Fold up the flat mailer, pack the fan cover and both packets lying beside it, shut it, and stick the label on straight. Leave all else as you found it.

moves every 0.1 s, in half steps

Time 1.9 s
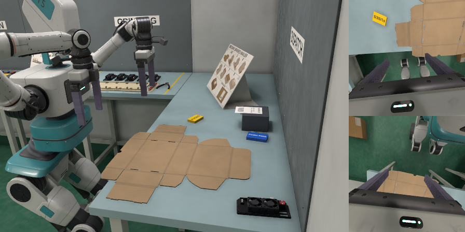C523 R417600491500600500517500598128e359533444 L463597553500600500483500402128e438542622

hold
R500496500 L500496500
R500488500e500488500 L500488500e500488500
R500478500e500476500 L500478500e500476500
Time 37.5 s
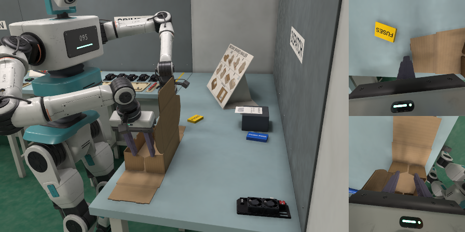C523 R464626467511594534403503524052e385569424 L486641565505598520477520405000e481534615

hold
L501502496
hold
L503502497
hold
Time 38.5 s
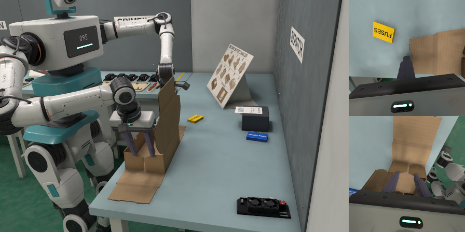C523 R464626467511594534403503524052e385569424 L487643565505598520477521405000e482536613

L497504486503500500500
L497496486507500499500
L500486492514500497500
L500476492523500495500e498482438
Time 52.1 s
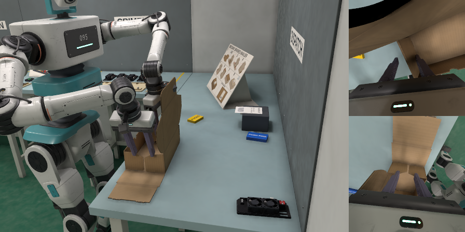C523 R464626467510594534403502523052e385569424 L477632525510598515448518417061e478531581

L499466487541566465500
L499476484530568468500
L499490482517570478500
L497500483507568487500
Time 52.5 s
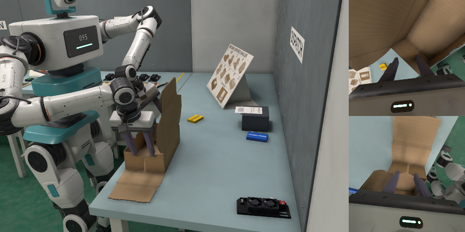C523 R463626467510593534403502523052e385569424 L476626522543588522422548459061e469525565

L494506486501562496500
L496512493501542501500
L500518500501522501500
L503518506501518501500
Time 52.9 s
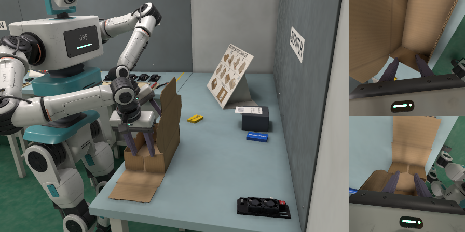C523 R463626467510593534403502523052e385569424 L475627520550586507415551488061e469523567

L501514507500520503500
L503514509500518503500
L504516507501516504500
L504520507
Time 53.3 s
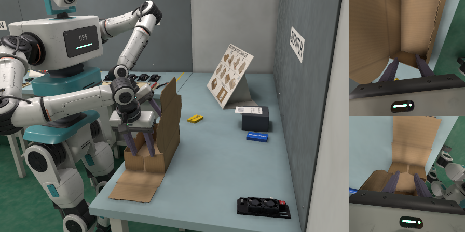C523 R463626467511593534403502523052e385569424 L475628521552586498414552501061e470521570

L504526507
L504530507
L504536507
L504536507
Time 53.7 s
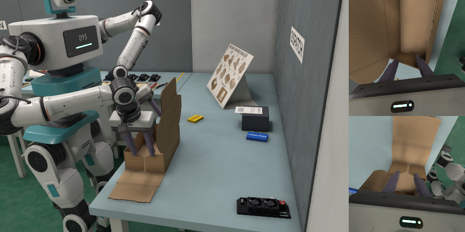C523 R463626467511593534403503524052e385569424 L475628521553585497415553502062e470521569

L504536507503494509500
hold
hold
L504532507500500508500
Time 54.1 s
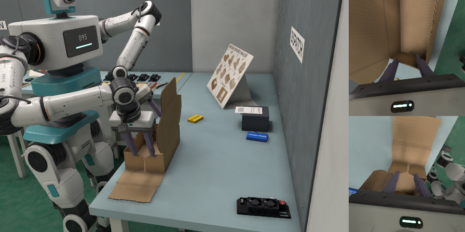C523 R463626467511593534403503524052e385569424 L475628521553585498415553502062e470521569

L504526507500502508500
L506522509501502510500
L506516509501502507500
L506512509
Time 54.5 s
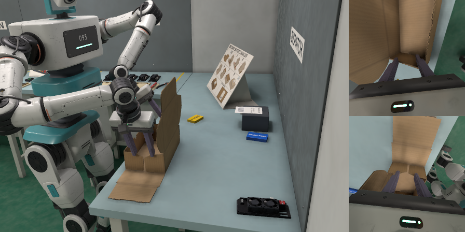C523 R463626467511593534403502524052e385569424 L475628521552585496415552505061e470521570

L504508507
hold
L504508507
hold
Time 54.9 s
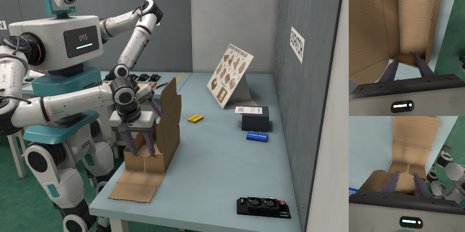C523 R463626467510593534403502523052e385569424 L475628521551586496414552505061e470520571

hold
L506510509
L506514509501498504500
L506518511
L506522511
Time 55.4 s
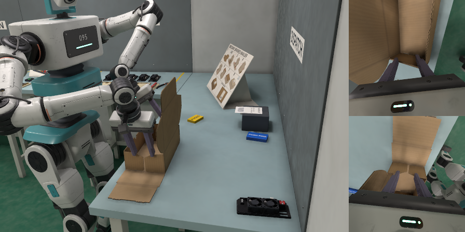C523 R463626467511593534403502523052e385569424 L475628521551586495414551505061e471520572

L506526511
L507528513
L507532513
L506534514
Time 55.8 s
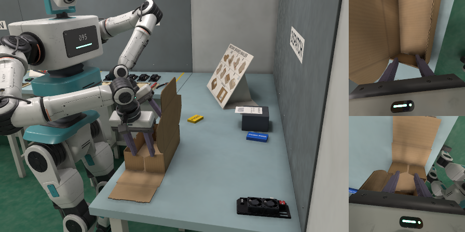C523 R463626467511593534403503524052e385569424 L475628521552585495415553505062e471521571

hold
hold
hold
L506524511
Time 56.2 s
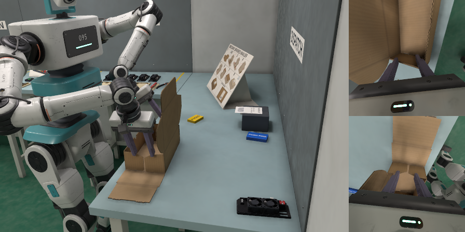C523 R463626467511593534403502524052e385569424 L475628521553585495415553505062e471521571

L506516509
R490534498 L504508507
R490532498 L504502504504494507500
R490530498 L504500504
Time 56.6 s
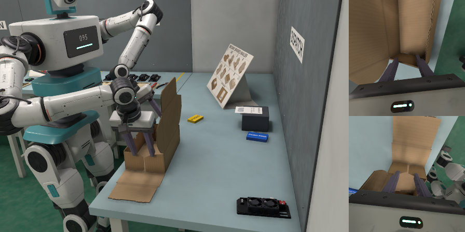C523 R463626467510593534403502523052e385569424 L475628521551586496414551505061e471520571

R490528498 L504498504
R490526498
R490524498 L504502504501498501500
hold
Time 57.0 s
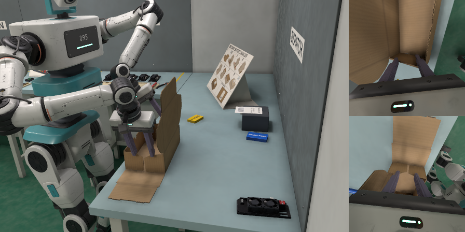C523 R463626467510594534403502523052e385569424 L475627521550587496414550505061e471520572

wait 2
R489522500
hold
R487520501
R486518500
hold
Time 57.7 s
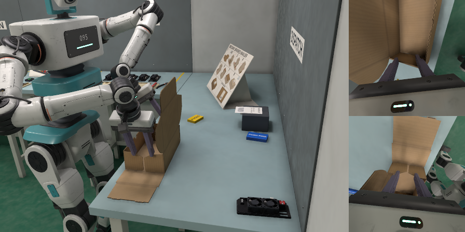C523 R463626467510594534403502524052e385569424 L475627521550587497414550505061e471520572

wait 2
R492516500
hold
R492514500
R492512500
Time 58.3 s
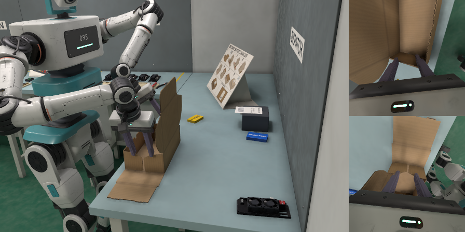C523 R463626467509594533403501524052e385569424 L475627521550587497413550505061e471520572

hold
hold
hold
hold
R493510499
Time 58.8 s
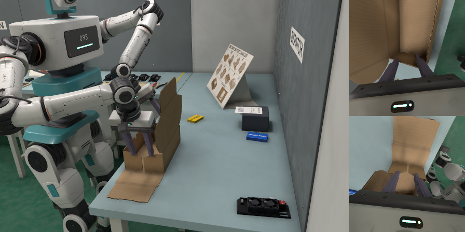C523 R462626467509594533403501523052e385569424 L475627521550587497413550504061e471520572

hold
R494510500
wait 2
R494514500
R493518501
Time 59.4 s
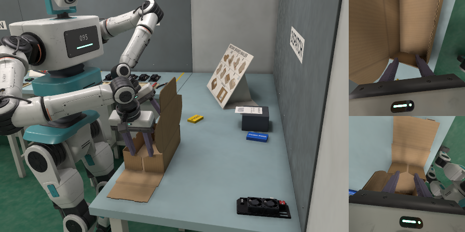C523 R462626467509594533403501523052e385569424 L475627521550587497413550504061e471520572

R493520501 L501502504500502500500
R493522501 L503504509500506500500
L503508509
L503510509
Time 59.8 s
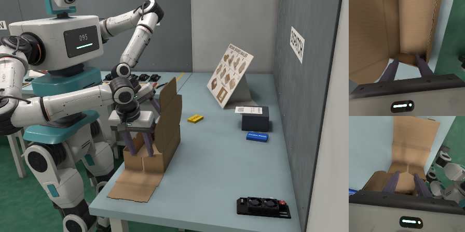C523 R462626467509594534403501524052e384569424 L475627522550587495414550506061e471519573

L503514509
L504516510
L503520511
L503522511
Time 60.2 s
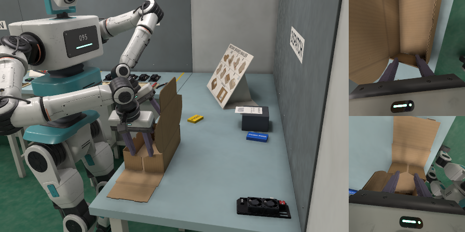C523 R462626467509594534403501524052e384569424 L475628522551586494414551506061e471520573

L504526513
L504528513
L506530514
L504532516
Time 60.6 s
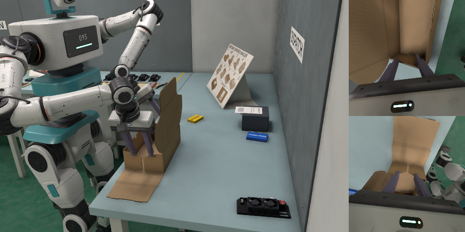C523 R462626467510594534403502524052e384569424 L475628522552585494415553506062e471520572

hold
hold
L504524513
L503516511506498509500
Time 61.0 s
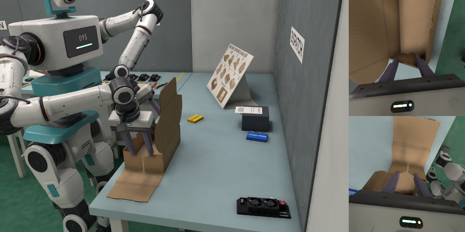C523 R462626467510594534403501524052e384569424 L475628522553585494415553506062e471520572

L503508509507498507500
L503502509508496506500
L504500507514494503500
L503500506520492500500
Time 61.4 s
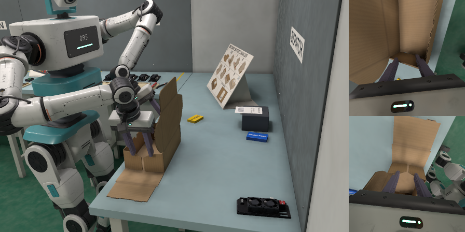C523 R462626467509594534403501523051e384569424 L476628522552585501415552507061e470520570

R493522499 L501500504520492497500
L500502506518492496500e489514474
L500504506513496499500e499524487
R493522499 L501506504
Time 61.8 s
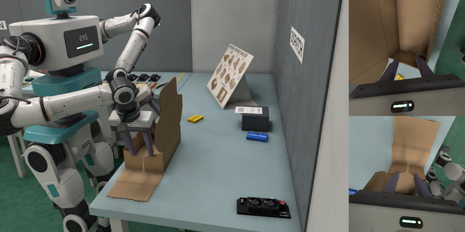C523 R462626467509594534403501523052e384569424 L475628522553584512415553508061e468523565

hold
hold
hold
R493526499 L516504502503500492500e506522500
R490528498 L528502500503498483500e507534499
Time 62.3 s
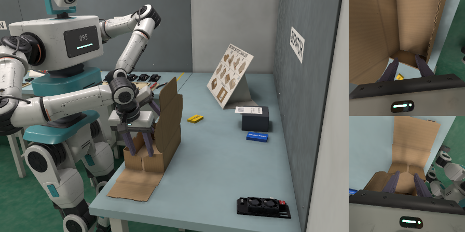C523 R462626468510594534403502523051e384569424 L476628522555583512417555508061e469526565

R490530498 L533504499500496477500e502540490
R490532498 L531506498497496475500e499542487
L523506500497500480500e501532496
R490532498 L516508502500504489500e503524500
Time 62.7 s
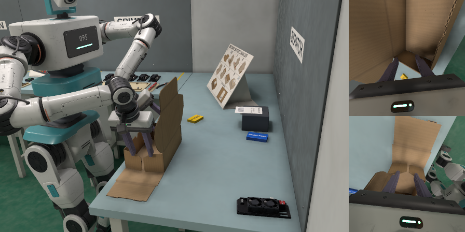C523 R462626468510593534403502523051e384569424 L481629521567573511426567505061e469534564

L510508504500506494500e507522507
L507510507501506499500e510516513
L507510510503506500500e507506510
L507512513504506501500e506506509
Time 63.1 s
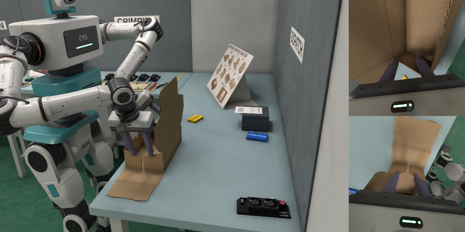C523 R462626467511593534403502523051e384569424 L482629521569572506428569508061e470536565

L507514513504506501500
L508514514
L508518514
L510520516506498500500
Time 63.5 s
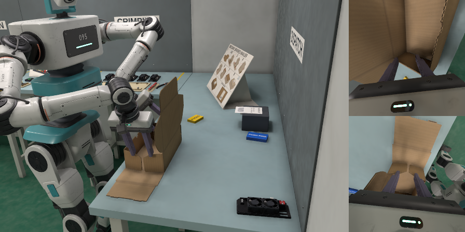C523 R462626467511593534403502523051e384569424 L482629521569572504428569510061e471536567

L508524517507496501500
L510528518507496501500
L510530518
L510530518
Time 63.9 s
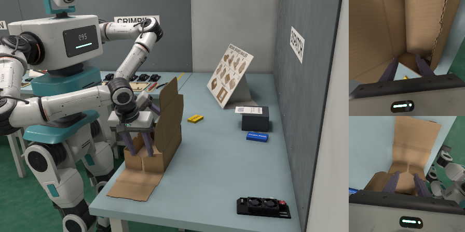C523 R462626467511593534403503524051e384569424 L482630521571570505430571509062e470537565

hold
L510532518
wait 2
L508524514
L508516511
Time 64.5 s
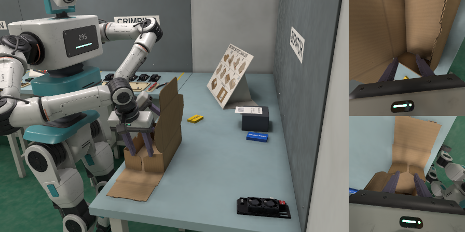C523 R462626467511593534403503524051e384569424 L482630521572570505430571509062e470537565

R492530500 L507508507504496507500
R492528500 L507500504506492506500
R494522500 L507498499503482503500
R494516500 L507496496501476501500
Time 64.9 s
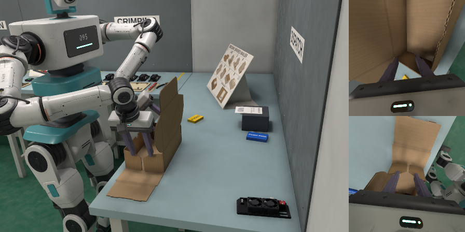C523 R462626467510594534403502523051e384569424 L482629521570571511429570505061e469537564

L501496496500484500500
hold
hold
R501502499500500500500
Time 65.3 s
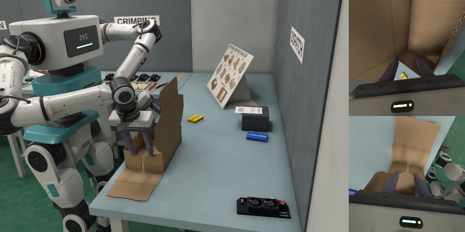C523 R462626467509594533403501523052e384569424 L482628520569571516429570500061e469538562

hold
L500500500
hold
hold
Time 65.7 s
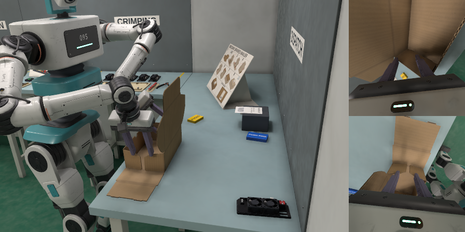C523 R463626467510594534403502523052e384568424 L482628520569571515428570500061e469538562

hold
R497510500 L504502501500502500500
R496516499 L507502501501506501500
R494520500 L506502503501510501500
R493522499 L503504506501514501500
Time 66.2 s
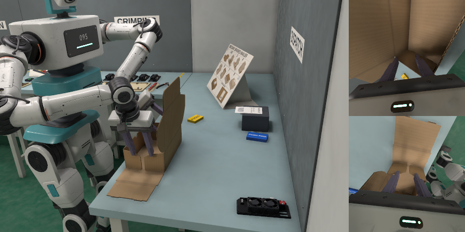C523 R463626467511593534403503523051e384568424 L483628520569571513428569503061e469537564

L501506507501512501500
R493522499 L503506506501510501500
L504508507501508501500
L504510507501506501500
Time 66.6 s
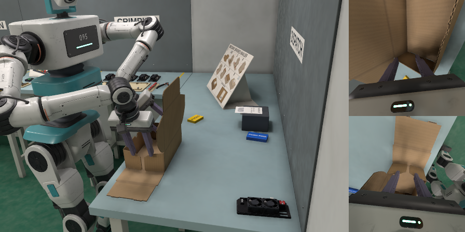C523 R463626467511593534403503523051e383568423 L483629521569572506428569509060e471536566

L504512510503504500500
L506514511503504500500
L504516513504502501500
L506518514
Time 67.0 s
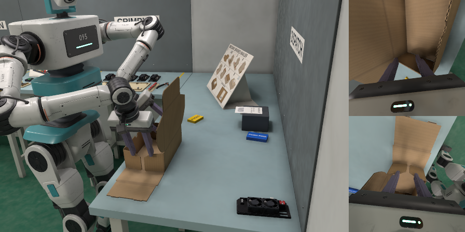C523 R462626467511593534403503524051e383569423 L483629521570572503428569511061e471535567

L506522514
L506526514
L504526513506496503500
L504528513
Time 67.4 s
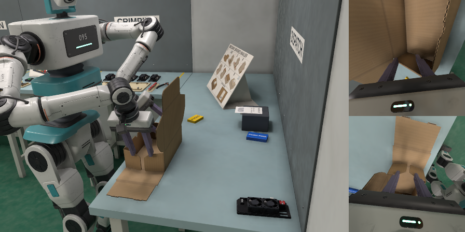C523 R462626467511593534403503524051e383569424 L483630521571570504430571511063e471536566

hold
L506526514503498509500
hold
hold
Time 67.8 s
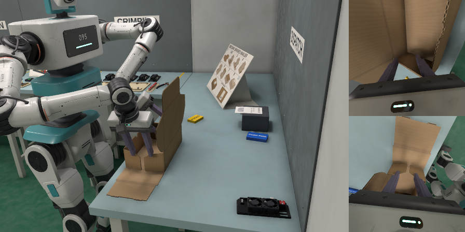C523 R462626467511593534403503524051e383569424 L483630521572569504431571511063e470537565

R494518500 L504516510
R496516499 L504508507
R497512500 L504504504
L503500503
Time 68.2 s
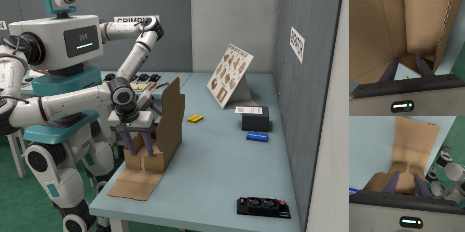C523 R462626467510593534403502523051e384569424 L483630521571571504429570511061e471536566

R497512500
hold
hold
L490492501496484513505
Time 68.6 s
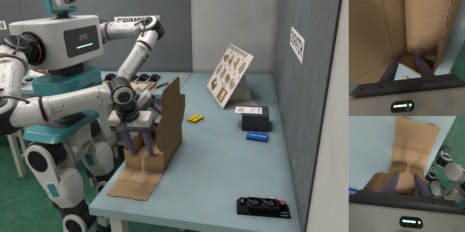C523 R462626467510594534403502523051e384568424 L483630521569572505428569511061e471535566

L479484501488470525500
L475486503484470530500
L476492507483474528500
L489496511487464518500
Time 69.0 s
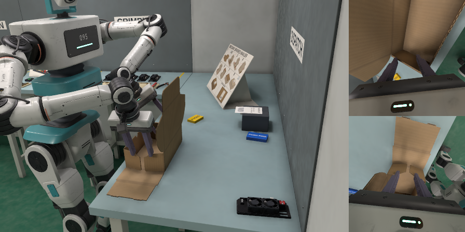C523 R462626467510594534403502523051e384568424 L478627522552585510416553488066e475534574

L501498513493448507500
L507502513496436510500
L506510514490432518500
L505524517478430529500
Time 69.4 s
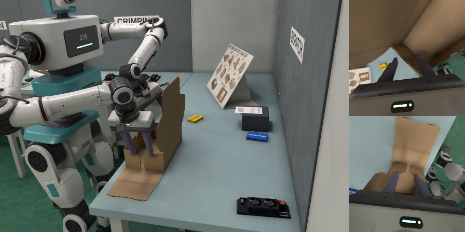C523 R462626467510594534403502523051e384568424 L479627525535590524426543448066e476538576

L504536516466432536500
L504538510460436531500
L501536501463440522500
L499532493473452515500
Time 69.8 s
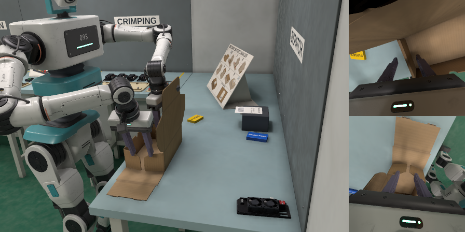C523 R462626467510594534403502523051e384568424 L479635528504600507457508410066e481546594

L499526487483466508500
L499516490493482501500
hold
L500500497500500500500
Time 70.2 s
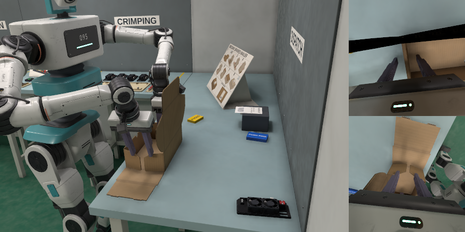C523 R462626467510594534403502523051e384568424 L479638526500600500472500404066e481550598

hold
L501502499500500500460
L500502500500500500460
L500500500500500500460
hold
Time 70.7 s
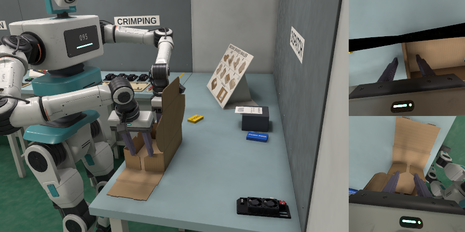C523 R462626467510594534403502523051e384568424 L479638526500600500473500404054e481550598

hold
L501502499500500500460
L501502499500500500475
hold
hold
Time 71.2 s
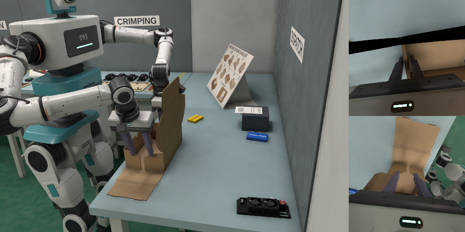C523 R462626467510594534403502523051e384568424 L479638526500600500473500404026e481550598

hold
L500500500
hold
L500502500
R497512503 L500508500
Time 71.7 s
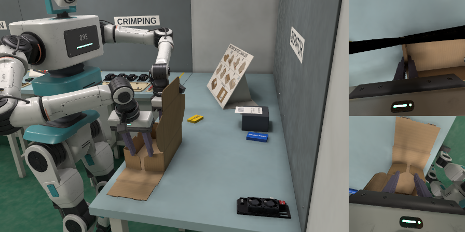C523 R462626467510594534403502523051e384568424 L479638526500600500472500404009e481550598

R499514507 L499514499
R500516514 L499516499
R501516518
R501514521
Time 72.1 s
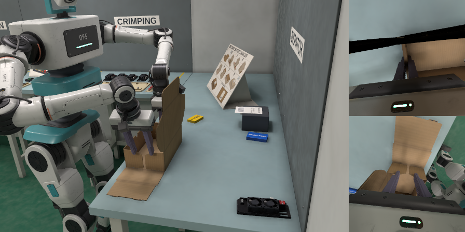C523 R463626470510594534403502524051e385569424 L479638526500600500472500404009e481550598

R503512520
R500504514 L500518500
R499492507
R499476501
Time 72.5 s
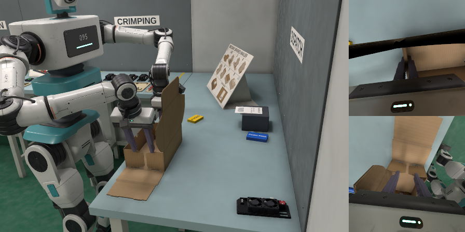C523 R463624472509594533403502523052e386569425 L479638526500600500472500404009e481550598

R501464496
R500476494
hold
hold
